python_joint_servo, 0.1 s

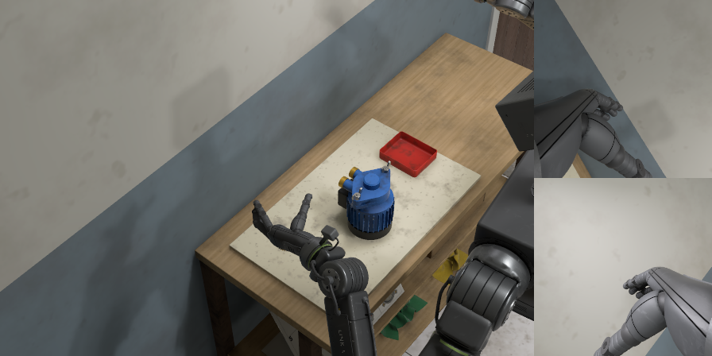R joints 54 75 -6 128 52 -66 131, 487 -318 637, 79 62 0, 62 -79 1, 81, tips 13 -10 103, 18 89 104, 3 90 105, -11 90 102, -24 88 86. L joints 5 48 4 144 26 -49 132, 480 204 425, 60 -79 8, -79 -59 15, 81, tips 13 10 103, 18 -89 104, 3 -89 105, -11 -90 102, -24 -88 86. Torso joints 802. Base. Camera -163 1045 1623, 43 -53 -73, -82 -58 -6
right.servo_j([0.937, 1.301, -0.098, 2.228, 0.902, -1.146, 2.283])
right.gripper.move(0.081)
right.move_thumb(0.013, -0.010, 0.103)
right.move_index(0.018, 0.089, 0.104)
right.move_middle(0.003, 0.090, 0.105)
right.move_ring(-0.011, 0.090, 0.102)
right.move_little(-0.024, 0.088, 0.086)
left.servo_j([0.084, 0.837, 0.074, 2.522, 0.461, -0.860, 2.305])
left.gripper.move(0.081)
left.move_thumb(0.013, 0.010, 0.103)
left.move_index(0.018, -0.089, 0.104)
left.move_middle(0.003, -0.089, 0.105)
left.move_ring(-0.011, -0.090, 0.102)
left.move_little(-0.024, -0.088, 0.086)
torso.move(0.802)
base.move(0.000, 0.000, 0.000)

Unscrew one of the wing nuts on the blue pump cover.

right.servo_j([0.947, 1.287, -0.117, 2.216, 0.891, -1.145, 2.274])
left.servo_j([0.100, 0.834, 0.057, 2.504, 0.459, -0.857, 2.301])
base.move(-0.001, 0.000, 0.000)
